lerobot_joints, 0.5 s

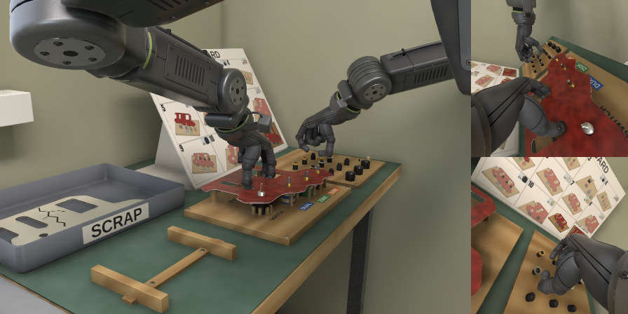R joints 61 53 -87 104 30 -51 65, 549 -204 34, 7 1 -100, 99 11 7, 14, tips 14 20 90, 14 58 91, 5 36 62, -8 34 55, -18 33 50. L joints 73 32 -102 95 75 -33 -1, 486 4 27, -2 -3 -100, -37 93 -2, 52, tips 13 -8 104, 20 -74 105, 5 -72 105, -9 -34 52, -19 -33 47. Torso joints 792. Base. Camera -68 461 273, 78 -57 -26, -59 -81 1
{"right_j1.pos": 61.0, "right_j2.pos": 52.9, "right_j3.pos": -86.8, "right_j4.pos": 104.2, "right_j5.pos": 29.7, "right_j6.pos": -51.5, "right_j7.pos": 65.4, "right_grip.pos": 18, "right_thumb_x.pos": 14.0, "right_thumb_y.pos": 20.2, "right_thumb_z.pos": 90.4, "right_index_x.pos": 14.1, "right_index_y.pos": 58.1, "right_index_z.pos": 91.3, "right_middle_x.pos": 5.5, "right_middle_y.pos": 36.3, "right_middle_z.pos": 62.5, "right_ring_x.pos": -8.5, "right_ring_y.pos": 34.3, "right_ring_z.pos": 55.3, "right_little_x.pos": -17.6, "right_little_y.pos": 33.1, "right_little_z.pos": 49.8, "left_j1.pos": 73.0, "left_j2.pos": 31.6, "left_j3.pos": -101.6, "left_j4.pos": 95.1, "left_j5.pos": 75.2, "left_j6.pos": -33.0, "left_j7.pos": -1.3, "left_grip.pos": 65, "left_thumb_x.pos": 12.6, "left_thumb_y.pos": -8.1, "left_thumb_z.pos": 103.8, "left_index_x.pos": 19.6, "left_index_y.pos": -74.2, "left_index_z.pos": 105.4, "left_middle_x.pos": 4.8, "left_middle_y.pos": -71.8, "left_middle_z.pos": 104.8, "left_ring_x.pos": -8.6, "left_ring_y.pos": -34.0, "left_ring_z.pos": 52.0, "left_little_x.pos": -18.6, "left_little_y.pos": -33.4, "left_little_z.pos": 46.7, "t1.pos": 791.6, "forward.pos": 0.0, "left.pos": 0.0, "turn_left.pos": 0.0}

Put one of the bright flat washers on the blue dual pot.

{"right_j1.pos": 60.9, "right_j2.pos": 52.8, "right_j3.pos": -86.8, "right_j4.pos": 104.1, "right_j5.pos": 29.6, "right_j6.pos": -51.4, "right_j7.pos": 65.4, "right_grip.pos": 18, "right_thumb_x.pos": 14.1, "right_thumb_y.pos": 20.0, "right_thumb_z.pos": 90.4, "right_index_x.pos": 14.1, "right_index_y.pos": 58.6, "right_index_z.pos": 91.2, "right_middle_x.pos": 5.5, "right_middle_y.pos": 36.3, "right_middle_z.pos": 62.6, "right_ring_x.pos": -8.5, "right_ring_y.pos": 34.3, "right_ring_z.pos": 55.0, "right_little_x.pos": -18.2, "right_little_y.pos": 32.9, "right_little_z.pos": 50.0, "left_j1.pos": 76.8, "left_j2.pos": 32.1, "left_j3.pos": -101.4, "left_j4.pos": 98.5, "left_j5.pos": 74.4, "left_j6.pos": -36.7, "left_j7.pos": 2.1, "left_grip.pos": 59, "left_thumb_x.pos": 12.2, "left_thumb_y.pos": -9.7, "left_thumb_z.pos": 103.9, "left_index_x.pos": 19.6, "left_index_y.pos": -69.6, "left_index_z.pos": 105.2, "left_middle_x.pos": 4.8, "left_middle_y.pos": -70.9, "left_middle_z.pos": 104.8, "left_ring_x.pos": -8.7, "left_ring_y.pos": -33.7, "left_ring_z.pos": 54.9, "left_little_x.pos": -17.5, "left_little_y.pos": -32.6, "left_little_z.pos": 50.1, "t1.pos": 792.7, "forward.pos": 0.0, "left.pos": 0.0, "turn_left.pos": 0.0}
